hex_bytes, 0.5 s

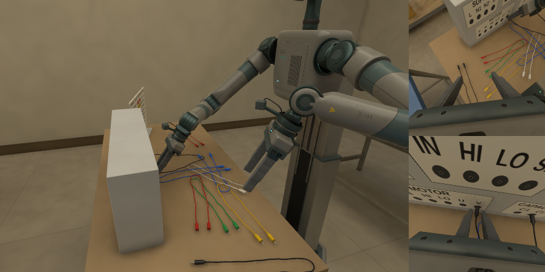R -204 560 916, -55 82 -18, -31 0 95, 27. L 132 375 579, -44 90 8, 18 0 98, 88. Base. Camera 646, 0 40 92, 100 -1 0

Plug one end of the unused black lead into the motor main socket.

5949893598417D1797CA886960BCCE8A48E26CBC5D800800800
